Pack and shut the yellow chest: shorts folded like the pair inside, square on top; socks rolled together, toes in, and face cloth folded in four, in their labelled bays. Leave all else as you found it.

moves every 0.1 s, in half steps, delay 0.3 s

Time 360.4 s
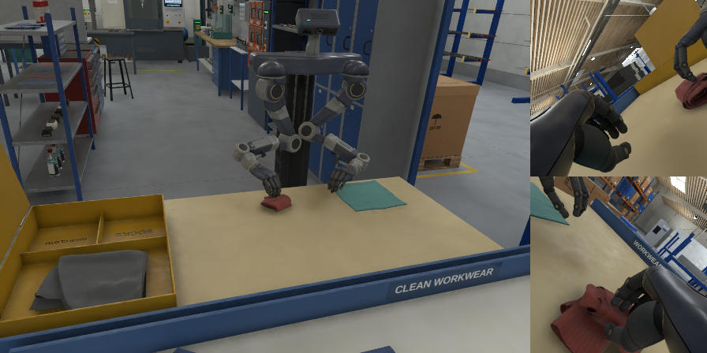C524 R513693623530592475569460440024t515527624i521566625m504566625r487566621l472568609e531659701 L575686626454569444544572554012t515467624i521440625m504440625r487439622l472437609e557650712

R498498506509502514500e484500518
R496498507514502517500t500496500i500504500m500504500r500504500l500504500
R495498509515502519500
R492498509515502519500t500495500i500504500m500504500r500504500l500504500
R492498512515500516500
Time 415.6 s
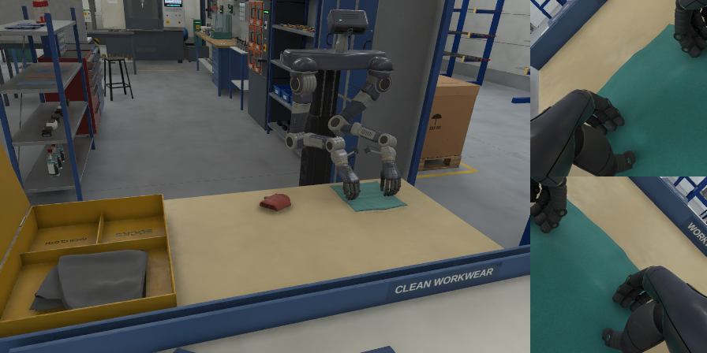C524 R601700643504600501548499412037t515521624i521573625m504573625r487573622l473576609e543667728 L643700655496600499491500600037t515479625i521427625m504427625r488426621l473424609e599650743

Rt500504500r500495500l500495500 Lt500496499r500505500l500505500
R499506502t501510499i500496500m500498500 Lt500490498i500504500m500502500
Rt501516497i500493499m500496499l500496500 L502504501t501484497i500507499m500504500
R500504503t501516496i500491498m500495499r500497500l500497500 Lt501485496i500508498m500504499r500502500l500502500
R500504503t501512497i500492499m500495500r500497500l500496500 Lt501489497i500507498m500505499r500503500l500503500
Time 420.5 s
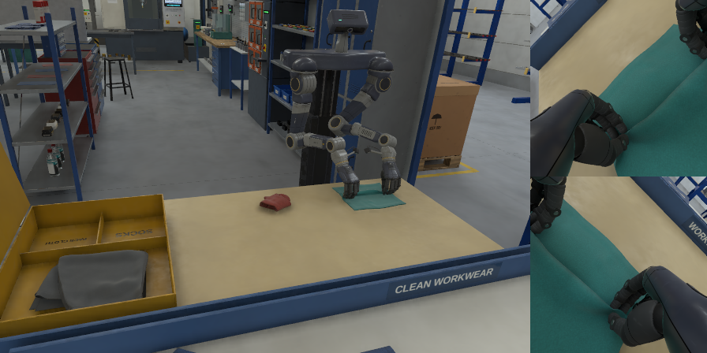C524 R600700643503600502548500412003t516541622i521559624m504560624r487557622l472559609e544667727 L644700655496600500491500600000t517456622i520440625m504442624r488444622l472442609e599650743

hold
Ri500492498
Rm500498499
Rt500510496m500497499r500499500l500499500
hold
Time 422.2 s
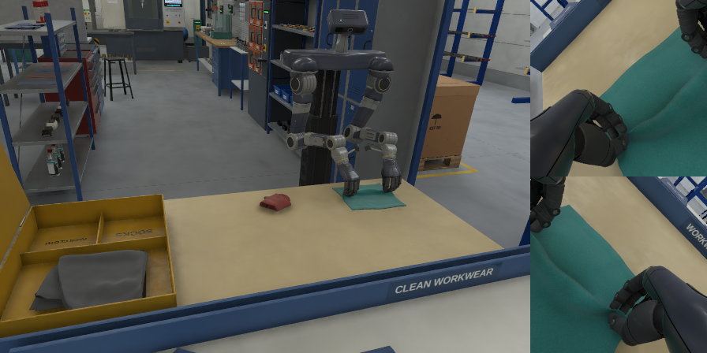C524 R600698643503600501548500412003t516541622i521558625m504559624r487555622l472557609e544667727 L644697655497600499492500600000t517456622i520440625m504442624r488445622l472442609e629665755

hold
hold
Le506502500
Le517504502
Le521504503
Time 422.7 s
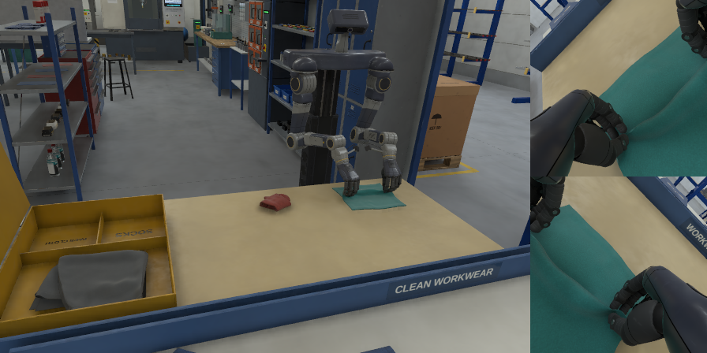C524 R600698643503600501548500412003t516541622i521558625m504559624r487555622l472557609e544667727 L643697655497600499492500600000t517456622i520440625m504442624r488445622l472442609e633666755

hold
R500498503498502499500 L500498503497500500500
R500496503496502499500 L497498503496500499500
R500494503494500498500 L497496503496500499500
R499494504494500498500 L499494504494500498500
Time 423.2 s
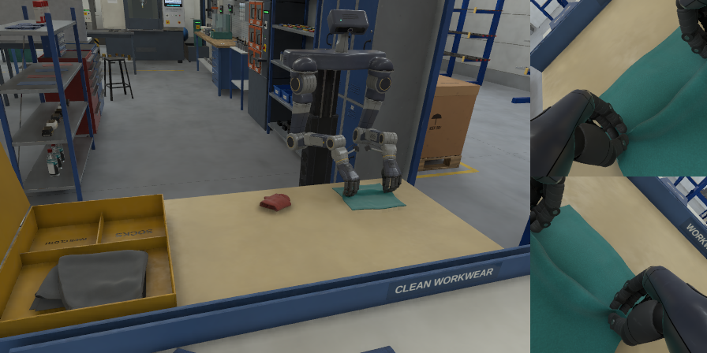C524 R600698643503600501548500412003t516541622i521558625m504559624r487555622l472557609e544667727 L644697655497600499492501600000t517456622i520440625m504442624r488445622l472442609e637667756

R497494503494500498500 L499494504493500499500
R499494504493500499500 L499492504493500499500
R499492504493500499500 L499492504494500498500
R499490504493500496500 L499492504491500498500
R499490504493500496500 L498490506491500498500
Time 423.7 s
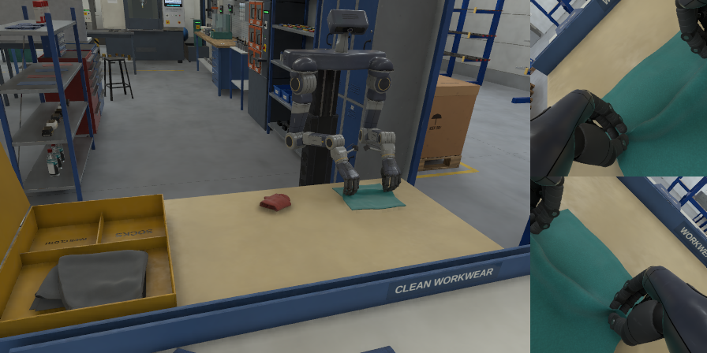C524 R600696643505600496548494412003t516541622i521558625m504559624r487555622l472557609e542667730 L643696655498600494492506599000t517456622i520440625m504442624r488445622l472442609e649667760

R499490504491500498500 L499490507493500499500
R498488506491500498500 L498488506491500498500
R499488507491500498500 L496488507491500498500
R499486507491500498500 L498486509491500498500
R496486507491500498500 L498486509491500498500
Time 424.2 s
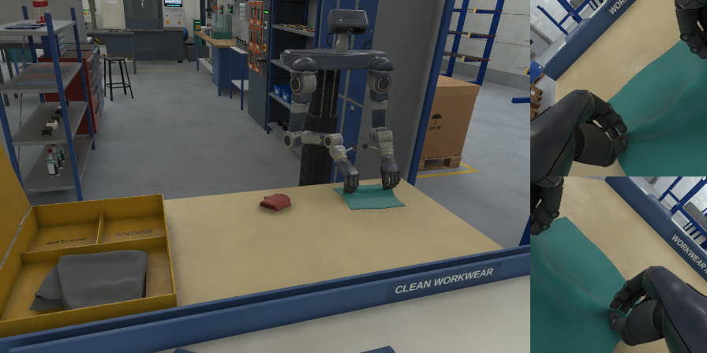C524 R600694643507599489547487413002t516541622i521558625m504559624r487555622l472557609e539666733 L643694656500599487492513599000t517456622i520440625m504442624r488445622l472442609e662665763

R498486509491500498500 L496486507491500498500
R499484507491500498500 L498484509493498496500e527490505
R496484507493500496500 L498484509493500496500e531488503
R496482507491500495500 L496484510491500498500e531488503
R496482510491502498500 L496482510493500499500e527490502
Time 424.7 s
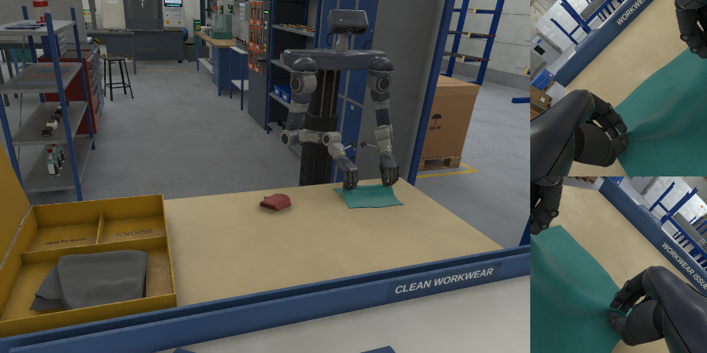C524 R600690645509598481547479414002t516541622i521559625m504559624r487555622l472557609e536666737 L643690657502598478492522597000t517456622i520440625m504442624r488445622l472442609e670662765

R496480510 L495480512494500498500e523490501
R495478512496500499500 L494476513496500499500e521490500
R495476515 L495476515496500499500e523490498
R497474516496500499500 L494474516496500499500e517490502
R494472516496500499500 L496474517496500499500
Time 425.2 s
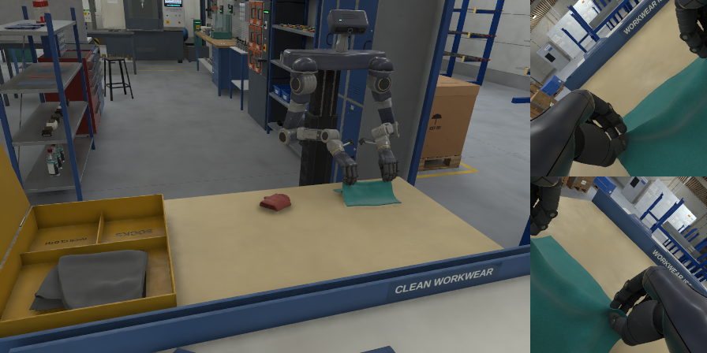C524 R599685646511596474546472415002t516542622i521559625m504559624r487555622l472557609e533665740 L642685660505596472492528596000t517455622i520439625m504442624r488445622l472442609e678659766

R493474518496500499500 L496474517496500499500
R494476519496500499500 L496474517497500497500e517492499
R496476517496500499500 L494476516497500497500e522490493
R494478516 L494478516496500499500e522488496
R494480516 L494480516e513492498
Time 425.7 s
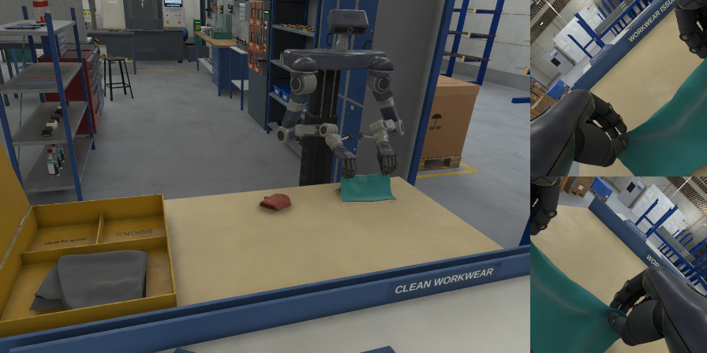C524 R598678651512595470545468417002t516542622i521559625m504559624r487555622l472557609e530663743 L641678664505595468492532594000t517455622i520439625m504442624r488445622l472442609e682657766

R496480517 L494480516503500500500e504498498
R494482516504500501500 L494482516506500502500e498502496
R494484516 L494484516506500502500
R495484515504500501500 L495486515504500501500
R495486515506500502500 L495484515504500501500
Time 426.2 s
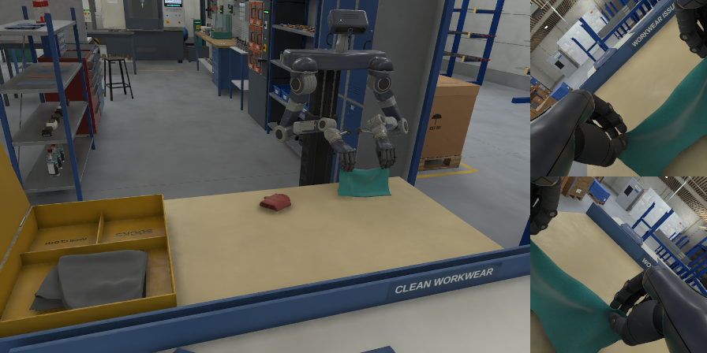C524 R597672655512594469545467417002t516542622i521559625m504559624r487555622l472557609e529662744 L640672668506595468492533594000t517455622i520439625m504442624r488445622l472442609e685655765

R495486515504500501500 L495486515504500501500
R495488515504500501500 L495486515504500501500
R495488515504500501500 L495488515
R497488513504498501500 L494490513503500500500
R498492509 L498494509503500500500
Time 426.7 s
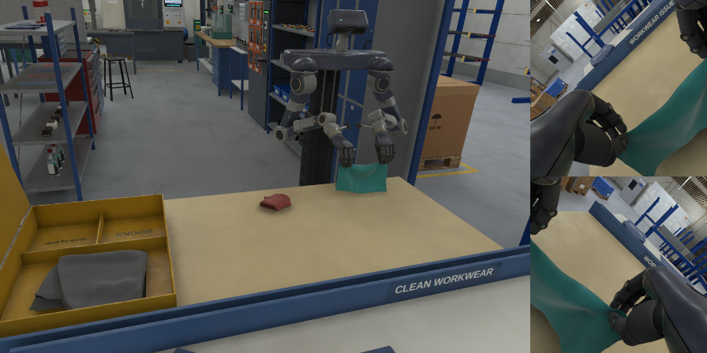C524 R596669658511596474546472416002t516542622i521559625m504559624r487555622l472557609e529663743 L639669671504596472492528596000t517455622i520439625m504442624r488445622l472442609e684656765

hold
hold
hold
hold
hold
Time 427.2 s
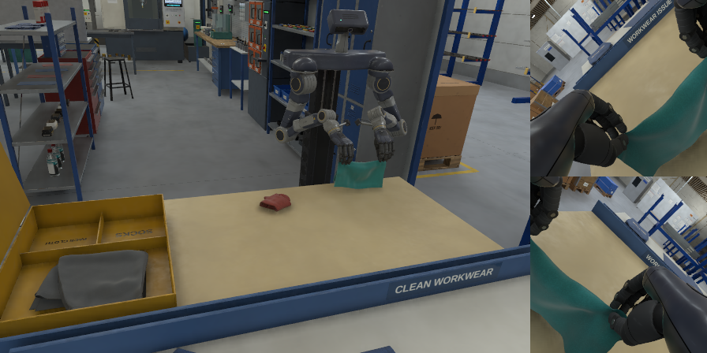C524 R595667660511597476546474415002t516542622i521559625m504559624r487555622l472557609e530663743 L638667673504597474492526596000t517456622i520439625m504442624r488445622l472442609e684656764

hold
R497498503
hold
hold
R499500502
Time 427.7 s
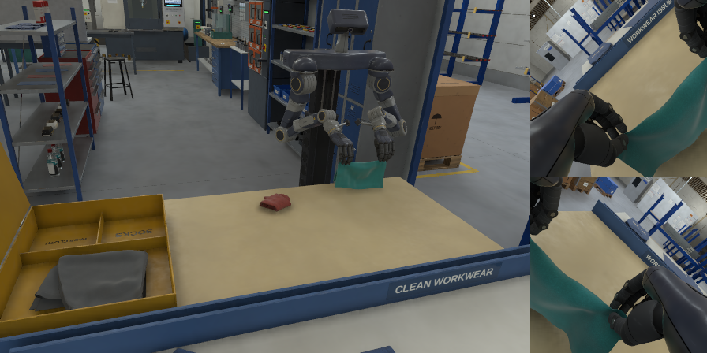C524 R595667660511597476546474415002t516542622i521559625m504559624r487555622l472557609e530663743 L638667673504597474492526596000t517456622i520439625m504442624r488445622l472442609e684656764

hold
hold
hold
hold
hold
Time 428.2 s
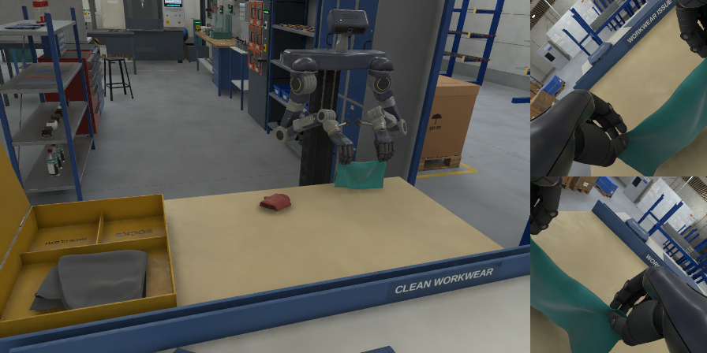C524 R595667661511597476546474415002t516542622i521559625m504559624r487555622l472557609e529663743 L638667673504597474492526596000t517456622i520439625m504442624r488445622l472442609e684656764

hold
hold
hold
hold
hold
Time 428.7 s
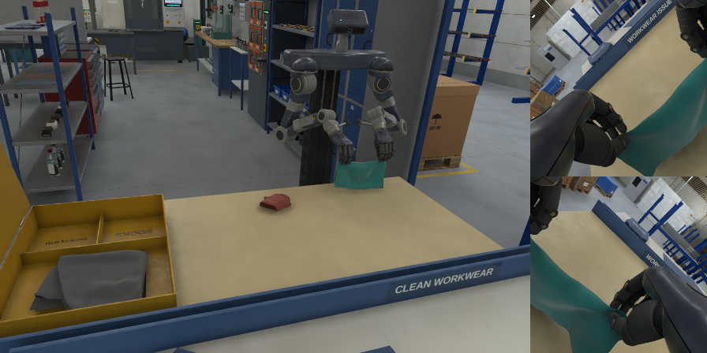C524 R595667661511597476546474415002t516542622i521559625m504559624r487555622l472557609e529663743 L638667673504597474492526596000t517456622i520439625m504442624r488445622l472442609e684656764

hold
hold
R501500493 L500500494502500501500
R503500487503500500500 L503502487
R504502483504500501500 L504502483504500501500
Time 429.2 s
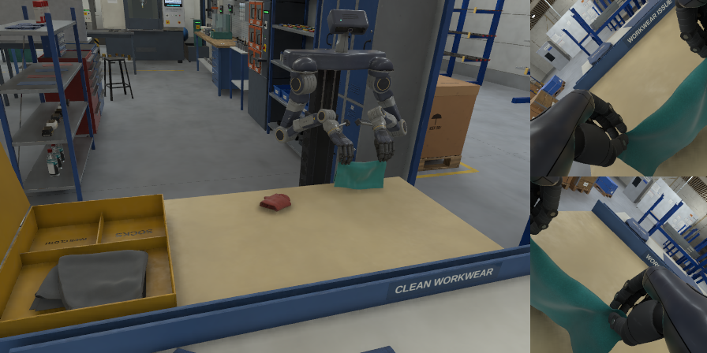C524 R595667661511597476546474415002t516542622i521559625m504559624r487555622l472557609e529663743 L638667673504597474492526596000t517455622i520439625m504442624r488445622l472442609e684656764

R506504481506500502500 L504502480504500501500
R506506478506500502500 L506502478504500501500
R507504477506500502500 L507504477506500502500e458520487
R507506477506500502500 L507506477506500502500
R507506477504500501500 L505506476507500501500
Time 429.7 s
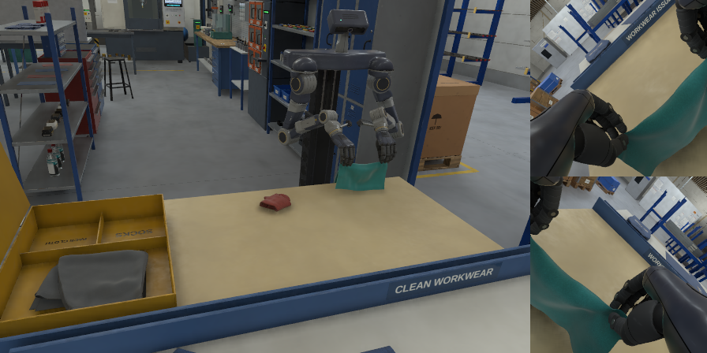C524 R596668656510598480547478414002t516542622i521559625m504559624r487555622l472557609e535666737 L639668669503597477492523597000t517456622i520439625m504442624r488445622l472442609e678660761

R507508474507500501500 L507506474507500501500
R507508474507500501500 L507508474506500502500
R507508474506500502500 L508510475506500502500
R508510475507500504500 L508510475507500501500
R508510475509500502500 L510510474507500501500
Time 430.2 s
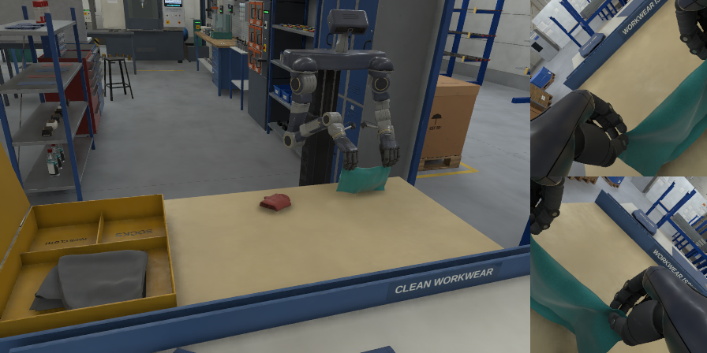C524 R598670649508599486547484413002t516541622i521559625m504559624r487555622l472557609e542667728 L641670662501599484491516598000t517456622i520440625m504442624r488445622l472442609e666665756

R508510475509500502500 L508510475507500504500
R507510477507500501500 L508510478507500504500
R504510480507500501500 L507510480506500502500
R504510483506500502500 L506510481506500502500
R504510483506500502500 L504510483506500502500
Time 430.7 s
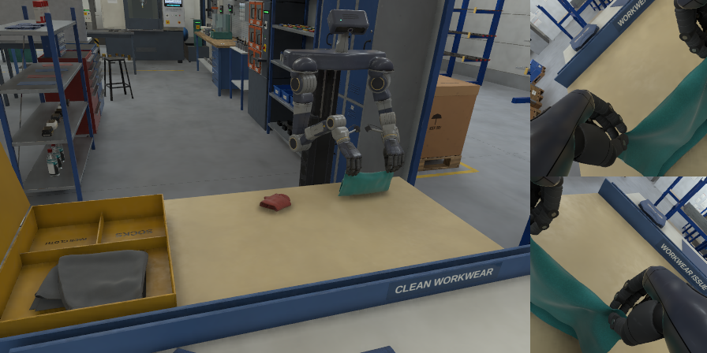C524 R601673642505600494547492412003t516541622i521559625m504559624r487555622l472557609e549667720 L643673655498600492491508599000t517456622i520440625m504442624r488445622l472442609e673662746

R505510485506500502500 L505510485504500501500
R503508487504500501500 L503508487504500501500
R501504493
L500500500
hold
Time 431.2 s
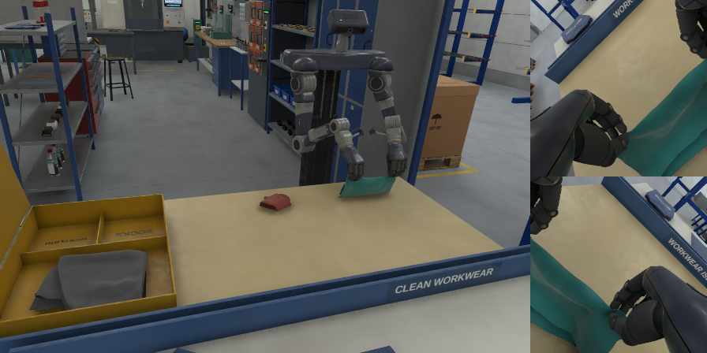C524 R602677637504600500548498412003t516541622i521558625m504559624r487555622l472557609e552666715 L645677650497600498491502600000t517456622i520440625m504442624r488445622l472442609e677659740

hold
hold
R501504496504498501500 L501502496503500500500
R504508490506498502500 L504506490504500501500
R505510485506500502500 L503510487506502502500
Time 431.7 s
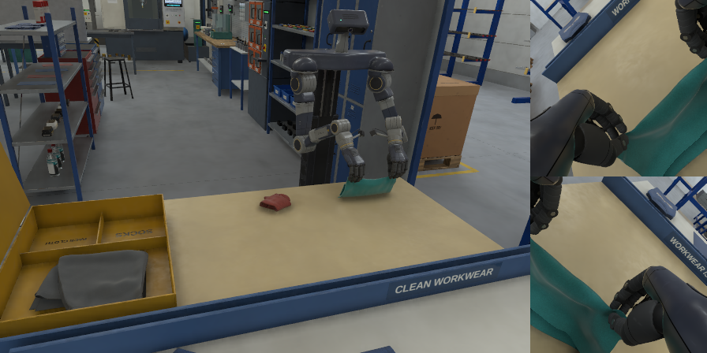C524 R602677636504600500548499412003t516541622i521558625m504559624r487555622l472557609e552666715 L645677649496600498491501600000t517456622i520440625m504442624r488445622l472442609e677659740

R505510485506500502500 L503512487509502502500
R505510485509500502500 L505512485509500502500
R505514485509500502500 L506514484507500501500
R506516484509500502500 L504516483509500502500
R507516482509498502500 L506516481509500502500
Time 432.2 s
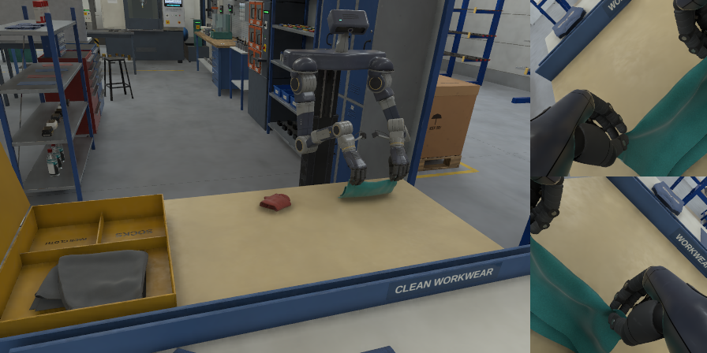C524 R603680633502600506548505413003t516541622i521558625m504559624r487555622l472557609e555665709 L646680646495600505492495600000t517456622i520440625m504442624r488445622l472442609e680656734

R506516481509498502500 L506516481509500502500
R506518481510500504500 L506518481509500502500
R506520481510500504500 L506518481510500504500
R506520481509500502500 L507518480510500504500
R504520480507500504500 L506520481507502504500
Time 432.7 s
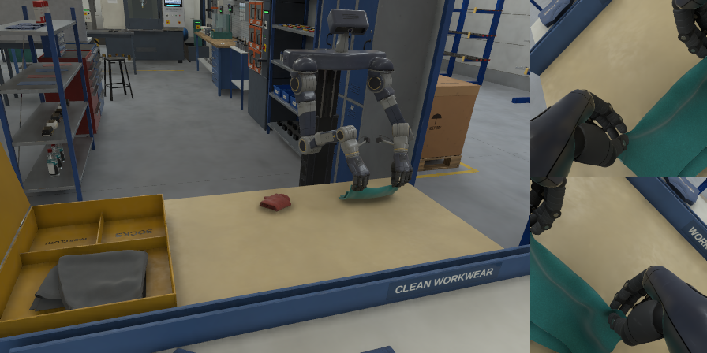C524 R605684628499599515549514414003t516541622i521558625m504559624r487555622l472557609e559663703 L648685641493599513492486599000t517456622i520440625m504442624r488445622l472442609e681653728

R506520481507498504500 L506522481507500504500i500508498
R504520483509498502500 L504522483509500502500
R504520483509500502500 L504520483507500501500
R504520483507500501500 L504520483507500501500
R505520485506500502500 L505518485506500502500i500508497
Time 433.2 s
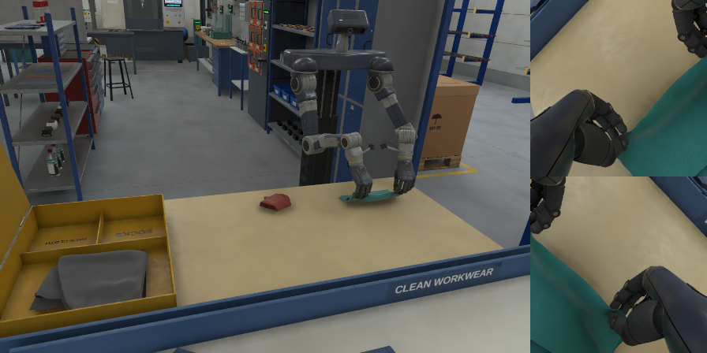C524 R607690623496597524549523416003t516541622i520558625m504558624r487555622l472557609e562660696 L649691635490597522493477597000t517456622i521440625m504442624r488445622l472442609e681649721

R503518487506500502500 L503518487506500502500
R503516487506500502500 L503516487506500502500
R504514490504500501500 L504514490506500502500
R502514491504500501500 L502512491504500501500
R501508496t501511496 L501506496
